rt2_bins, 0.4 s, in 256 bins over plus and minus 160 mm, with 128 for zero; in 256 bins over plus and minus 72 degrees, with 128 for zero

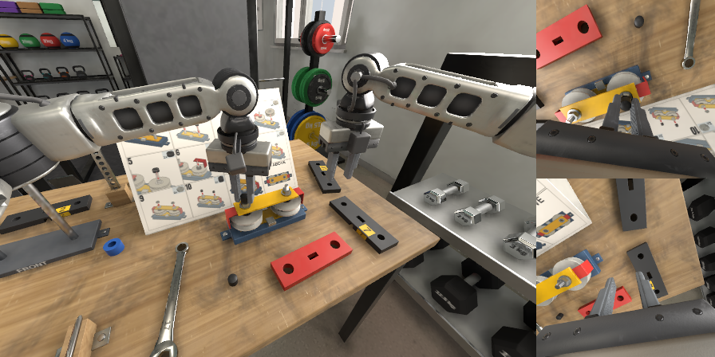R 504 -169 123, 0 0 -100, 18 -98 0, 34. L 446 49 105, 1 0 -100, 16 99 0, 17. Base. Head 0 36. Camera 127 0 380, 81 0 -58, -1 -100 0

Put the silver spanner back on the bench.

0 128 128 128 128 128 128 175 128 128 130 128 128 128 180 128 128 128 128 128
